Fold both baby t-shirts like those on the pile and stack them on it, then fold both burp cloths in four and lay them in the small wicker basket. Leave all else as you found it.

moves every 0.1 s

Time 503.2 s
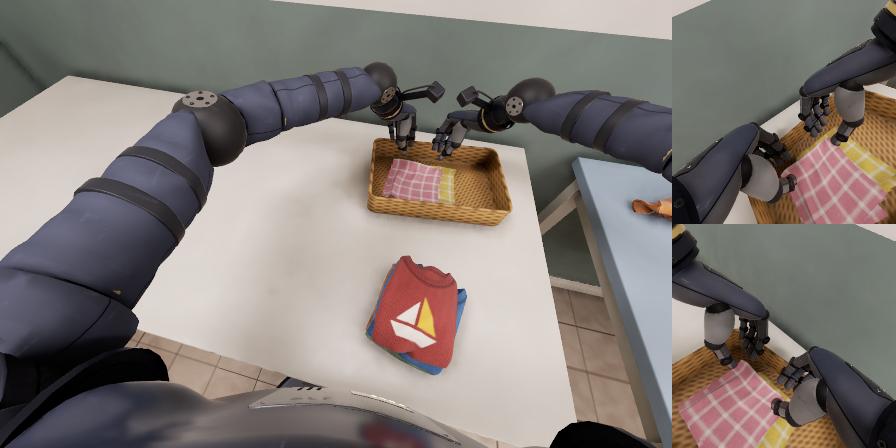C556 R567613383473596493493505600021t515529624i521565625m504565625r488564622l472567609e614548291 L546613387523596483456495410020t515471624i521436625m504436625r487435621l473433609e459557327 E508556

R499486497 L500486496
R499488497 L500488497
R499491497 L500491497
hold
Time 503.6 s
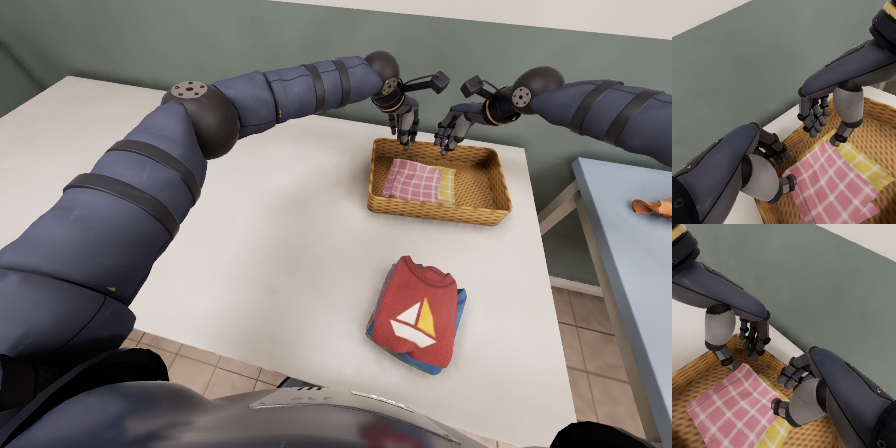C556 R567609382473596493493505600021t515529624i521565625m504565625r488564622l472567609e615546290 L546609386523596483456495410020t515471624i521436625m504436625r487435621l473433609e458554328 E508556

hold
R500500500 L500500500
hold
R500499499t500496500i500504500m500504500r500505500l500504500 L499499499501500500500t500505500i500495500m500495500r500496500l500495500
R501494497500500499500t500487500i500512500m500512500r500513500l500512500 L498494497501499501500t500513500i500487500m500487500r500489500l500488500
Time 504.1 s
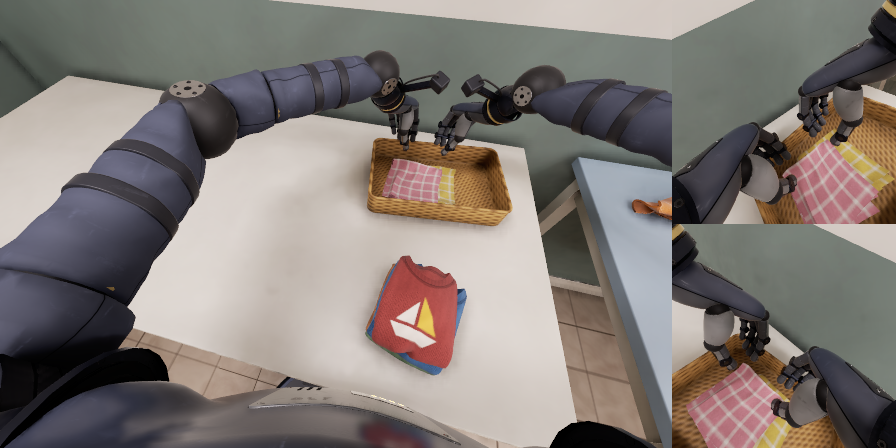C556 R567608382473596493493505600025t515527625i521567625m504567625r488567622l472570609e615546289 L546608386522596484456495410026t515473624i521433625m504433625r487432621l473430609e457554328 E508556

R502489495500501497500t500480500i500520500m500520500r500521500l499520500 L496488494501499502500t500521500i500479500m500479500r501485501l499480500e495485502
R502485492500501496500t500475500i500524500m500525500r500519501l500519499 L494482492502499504500t500525500i500475500m500475500r500480501l500479499e492482501
R503482489500501496500t500474500i500526500m500521501r500521500l501518496 L492479489502499505500t500526500i500474500m500478501r500478500l500480495e490481500
R503481486500501496500t501478498i500521498m500522499r500520499l501514495 L490479487502499505500t501521499m500480500r500478500l500485494
